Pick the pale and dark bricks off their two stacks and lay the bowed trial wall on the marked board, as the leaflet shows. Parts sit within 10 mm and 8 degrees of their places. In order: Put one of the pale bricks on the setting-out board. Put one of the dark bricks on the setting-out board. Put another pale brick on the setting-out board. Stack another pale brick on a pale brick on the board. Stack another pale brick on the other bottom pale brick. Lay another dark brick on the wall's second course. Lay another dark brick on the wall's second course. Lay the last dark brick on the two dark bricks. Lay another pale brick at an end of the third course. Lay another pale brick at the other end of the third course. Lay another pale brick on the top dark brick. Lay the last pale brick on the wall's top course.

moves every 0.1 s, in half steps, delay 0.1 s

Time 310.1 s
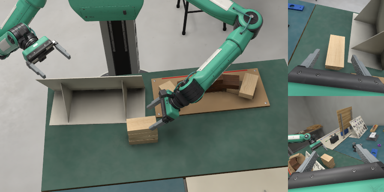C552 R408787508573515433432503426110e317842592 L487845487426567495493499600090e588793559

L476496474498502499500 B488503507
L476498472498504499500 B487503508
L474498471500504500500 B486504508
L472498467500504500500 B485504508
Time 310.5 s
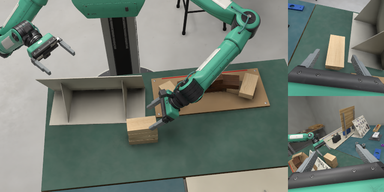C552 R411788512574515435434503425110e320842595 L487845487426567495493499600090e586794561

L472498467 B485504509
L470498466500502500500 B484504510
L468498464500504500500 B483505510
L470498466 B483505509
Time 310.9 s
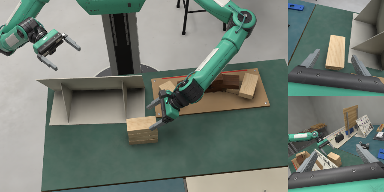C552 R417787519576515437436503423110e323842598 L487845487426567496493499600090e582796564

L470498466497504501500 B484505509
L470498463497504501500 B484504509
L470498463500504500500 B484504510
L471496468 B484504509
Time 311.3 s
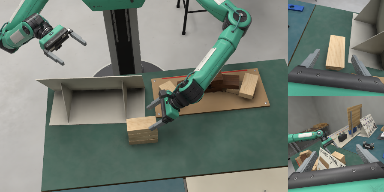C552 R423788525578515439438503421110e326842602 L487845486426567495493499600090e577797567

L472496469500502500500 B485504509
L474498471498504499500 B486504508
L477500470 B487504508
L476500472500502500500 B487504507
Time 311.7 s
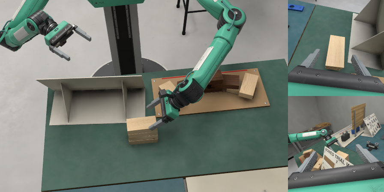C552 R427788530579515441440503420110e328842605 L487845486426567495493500600090e573797570

L480498477500502500500 B488503507
L482496481500502500500 B490503506
L483498482500502500500 B491502505
L485498483 B492502504
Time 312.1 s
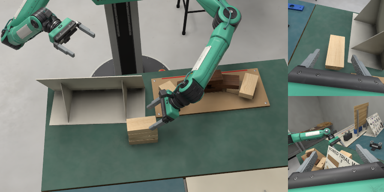C552 R430787534580515442441503419110e330842607 L487845486426567495493499600090e568798572

L489498488 B494502504
L493496493 B495502503
L498498496
L497498498498502499500 B498500501
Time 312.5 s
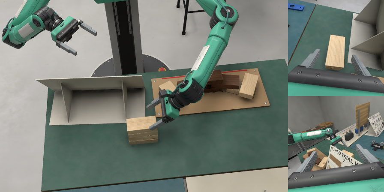C552 R431787536581515443442503419110e331842608 L487845487426567495492499600090e567798574

hold
L499498502500500500500
hold
hold
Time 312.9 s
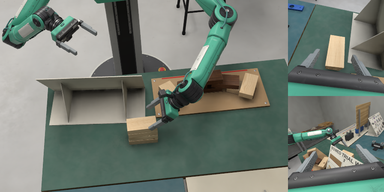C552 R431787536581515443442503419110e331842609 L487845486426567495493500600090e566797574

hold
hold
L488510504500498500500
L478524504
L469534503500498500500
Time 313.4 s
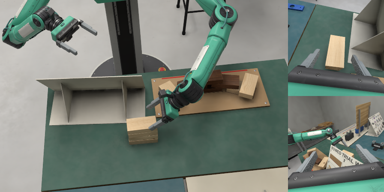C552 R431787536581515443442503419110e331842609 L484847487426567494492499600090e565799573

L468536500499496502492
L470534502
L476528500500500500485
L484518502
